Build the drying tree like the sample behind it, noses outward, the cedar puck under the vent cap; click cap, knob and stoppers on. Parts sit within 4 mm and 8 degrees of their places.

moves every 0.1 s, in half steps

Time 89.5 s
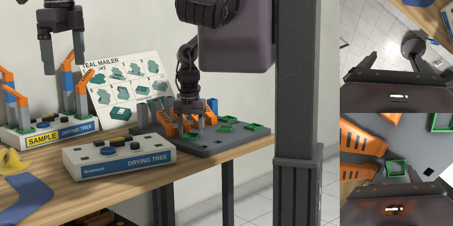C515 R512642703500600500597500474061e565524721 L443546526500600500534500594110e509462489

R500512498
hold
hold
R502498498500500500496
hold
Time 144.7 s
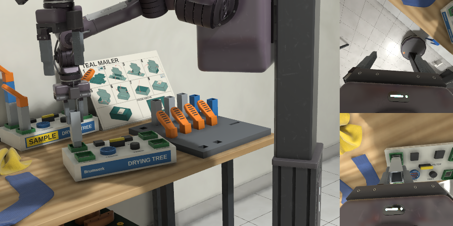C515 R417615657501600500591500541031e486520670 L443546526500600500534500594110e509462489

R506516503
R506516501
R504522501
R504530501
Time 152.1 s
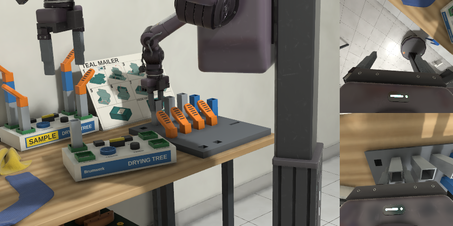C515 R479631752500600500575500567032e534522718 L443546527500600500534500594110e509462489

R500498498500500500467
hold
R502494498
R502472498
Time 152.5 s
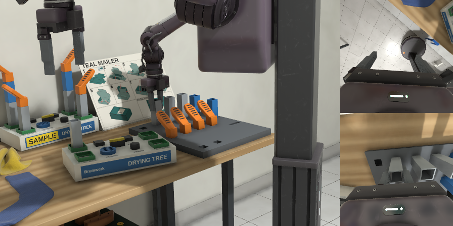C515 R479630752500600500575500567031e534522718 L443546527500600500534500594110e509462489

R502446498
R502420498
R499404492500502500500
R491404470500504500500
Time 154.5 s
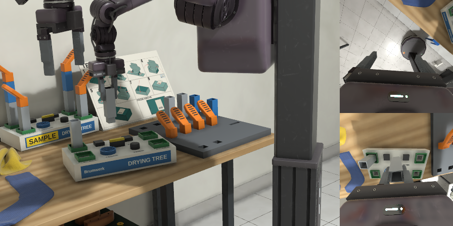C515 R444599673500600500587500549031e507504702 L443546526500600500534500594110e509462489

R462500404500508500500e439502434
R462500406500508502500e442492427
R460498407500506502500
R462504408500506500500
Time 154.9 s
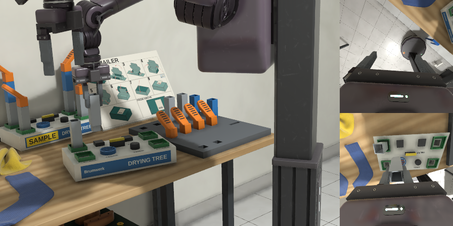C515 R434599648501600500590499544031e495504687 L443546526500600500534500594110e509462489

R465512412500504500500
R472522432500504502500
R480528452500504502500
R492526476
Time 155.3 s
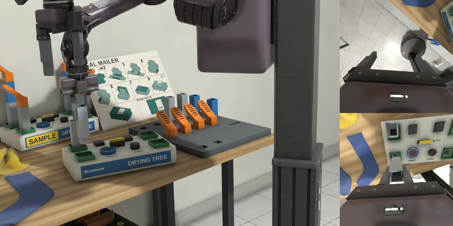C515 R427605634501600500591499541031e487509672 L443546526500600500534500594110e509462489

R499520492
hold
hold
R504498503
hold
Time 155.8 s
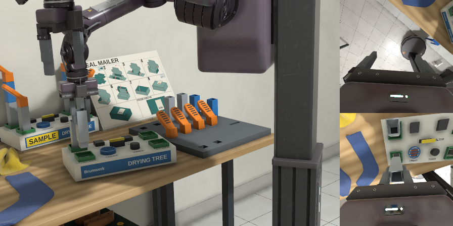C515 R427607634500600500591500541031e487511670 L443546526500600500534500594110e509462489

hold
hold
R504498503
R505498505
hold
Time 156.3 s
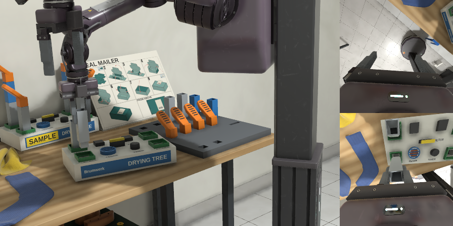C515 R428607634500600500591499541031e487511671 L443546526500600500534500594110e509462489

hold
hold
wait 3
R502524500
R502546498
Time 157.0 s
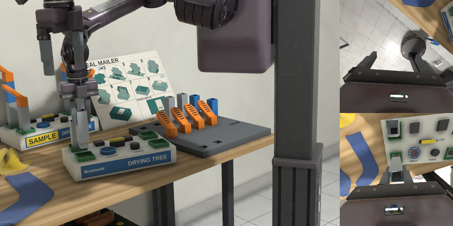C515 R427608634500600500591500541031e486512670 L443546526500600500534500594110e509462489

R502542498
R502526500
R504518501
R506516501
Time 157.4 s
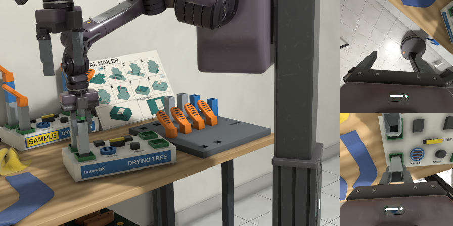C515 R427617634500600500591500541031e486517669 L443546526500600500534500594110e509462489

R504522503
R504530503
R504538503
R502542502
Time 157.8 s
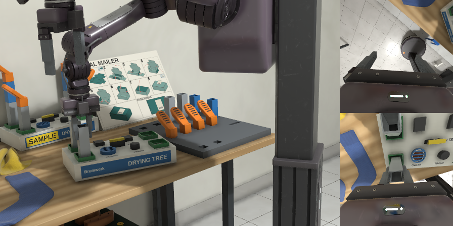C515 R427620634500600500591500541031e486520667 L443546526500600500534500594110e509462489

R502532502
hold
hold
hold
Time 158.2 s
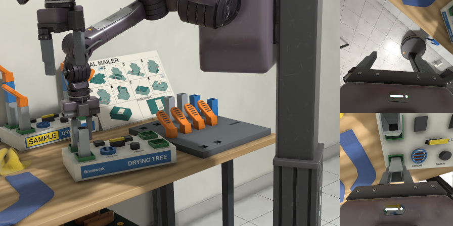C515 R427622634500600500591500541031e486521666 L443546526500600500534500594110e508462489

R504514501
R504504501500500500510
R504502501500500500509e498494498
hold
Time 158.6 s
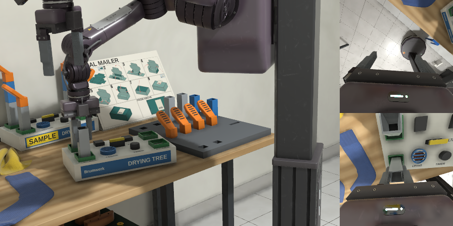C515 R427622634501600500591499541031e486520667 L443547526500600500534500594110e508462489

hold
hold
hold
R502494500
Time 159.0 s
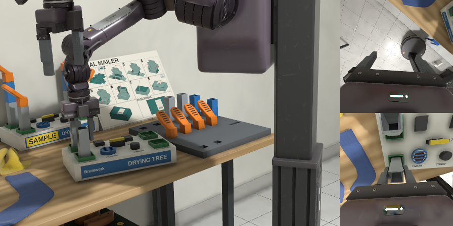C515 R427622634501600500591499541040e486520667 L443546526500600500534500594110e509462489

R504472501
R506446503
R508424514
R516416525500498500500
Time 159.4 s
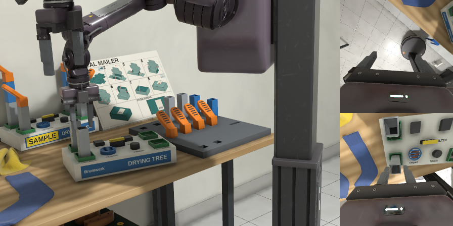C515 R428609636500600500591500541040e487513671 L443546526500600500534500594110e509462489

R529438554500496500500
R542466581500496500503
R548486594500496500500
R550496594500494498500e545486569
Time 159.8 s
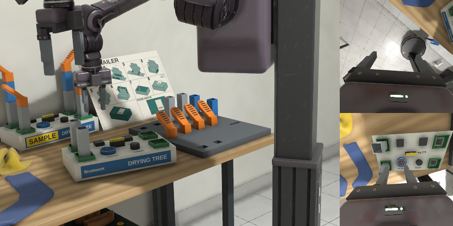C515 R436602650500600500590500544043e495507687 L443546526500600500534500594110e509462489

R550502592500494498500e548488563
R549502592500494500500e549490557
R549502592500494500500
R549500592500494500500
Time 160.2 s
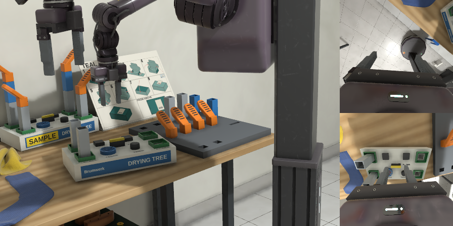C515 R447603673500600500587500548043e507504701 L443546526500600500534500594110e509462489

R550502594500494500500
R548500596500494500500
R550502596500492500500
R549502592500492500500e556494530
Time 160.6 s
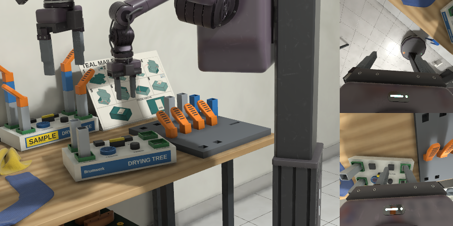C515 R458604695500600500585500553043e522504712 L443546526500600500534500594110e509462489

R549502592500494498500e549492523
R547500592500494500500
R549500592500494500500
R549502592500494500500e553522522
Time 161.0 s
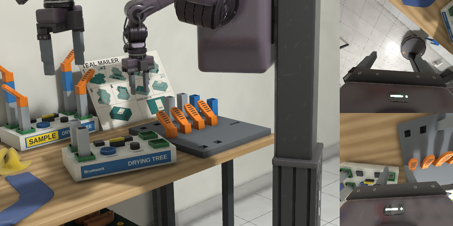C515 R468604715500600500582500557043e534503718 L443546526500600500534500594110e509462489

R549502592500494500500e546520516
R550502594502494500500e539508511
R546500594502494500500
R547500592500494500500e527516507
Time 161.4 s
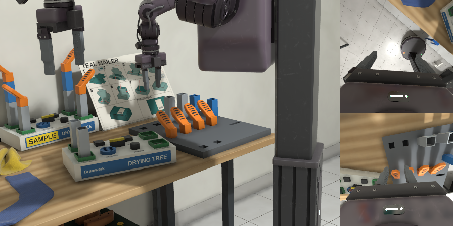C515 R477604734500600500579500561043e545506721 L443546527500600500534500594110e509462489

R547504590500494500500
R547508590502494500500
R545518589502494500500
R544530581500494498500
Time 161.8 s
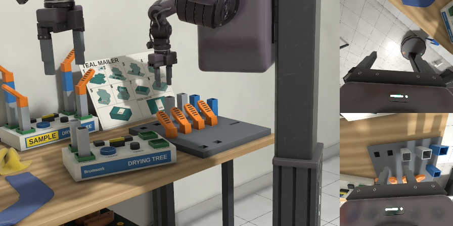C515 R489608757500600499576500565043e548509722 L443546527500600500534500594110e509462489

R532538559e480528500
R520540536502496500500e486536499
R511534516
R504522503
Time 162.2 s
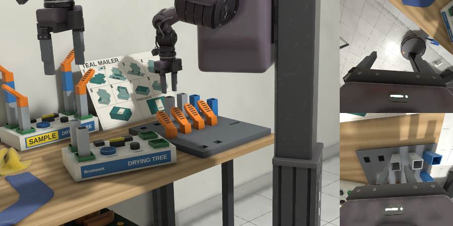C515 R493616764500600500575500567043e546515721 L443546527500600500534500594110e509462489

R502508498
hold
hold
R501498496
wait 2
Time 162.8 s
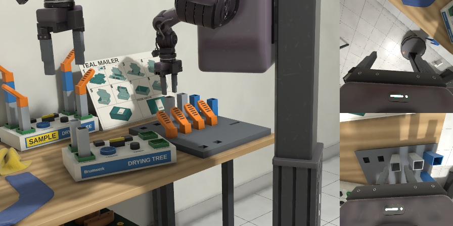C515 R493617764500600500575500566043e545516721 L443546527500600500534500594110e509462489

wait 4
R501498496
R499498494
hold
hold
R502496498
R502498498
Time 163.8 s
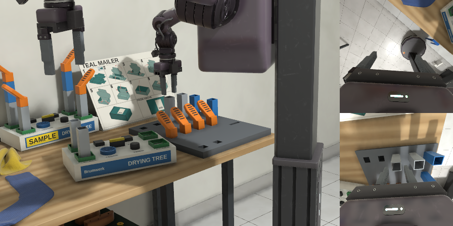C515 R492617763500600500575500566043e546516721 L443546527500600500534500594110e509462489

R500510498
R501524496
R501540496
R500550498
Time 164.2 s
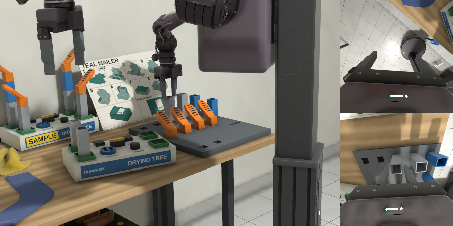C515 R492623763500600500575500567043e543518721 L443546527500600500534500594110e509462489

R502544498
R502530498
R502514498
hold
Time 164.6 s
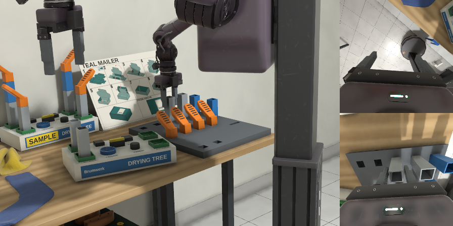C515 R492630763500600500575500566043e541522720 L443546527500600500534500594110e509462489

R501498496
R501498496500500500460
R502498498500500500460
R502498498500500500460
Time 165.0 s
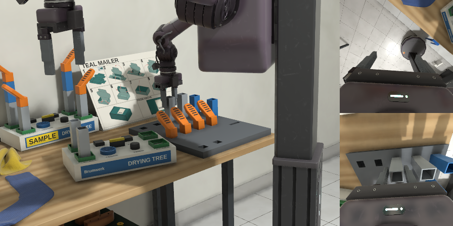C515 R492631763500600500575500566043e541522720 L443546527500600500534500594110e509462489

hold
R502498498500500500465
hold
R500496498
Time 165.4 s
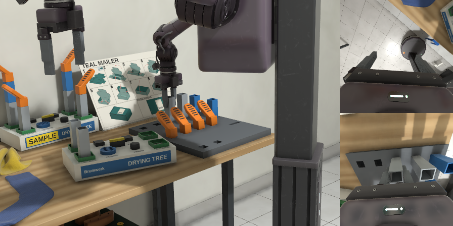C515 R492631763500600500575500566031e541522720 L443546527500600500534500594110e509462489

R500476498
R500452498
R503426496
R503406496
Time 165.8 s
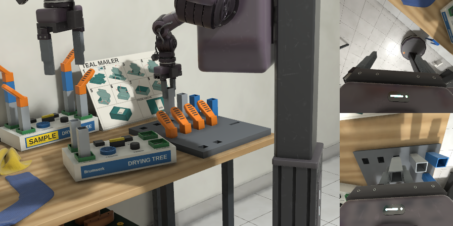C515 R492618763500600500575500566031e544518721 L443546527500600500534500594110e509462489

R498398489500502500500
R490404476500504500500
R476420455500508500500
R463440432498508498500e496474497
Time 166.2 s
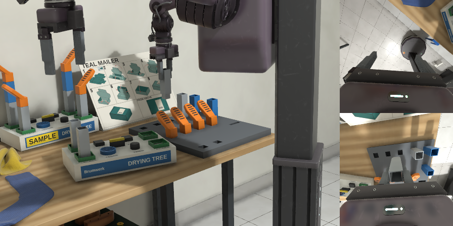C515 R488599756500600500577500563031e551511722 L443546527500600500534500594110e509462489

R458460417498508498500
R457472409500510500500
R460484405500510500500
R467492403500510500500e478486496
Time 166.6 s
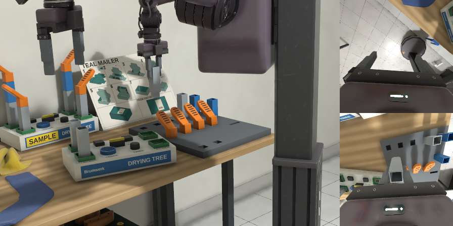C515 R479594737501600500582499558031e549508721 L443546527500600500534500594110e509463489

R473496402500510500500e480484496
R477498400500510502500e478492496
R484502398498510500500e478498496
R488504396498512500500e473490493
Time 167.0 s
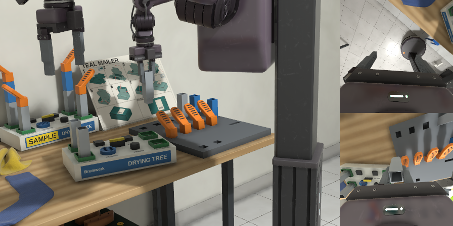C515 R474594717500600500586499552031e545506721 L443546526500600500534500594110e509462489

R492506399500510500500e465484490
R498508400500510500500e469490492
R506516399498510500500e467502492
R509526404498508500500e465508492
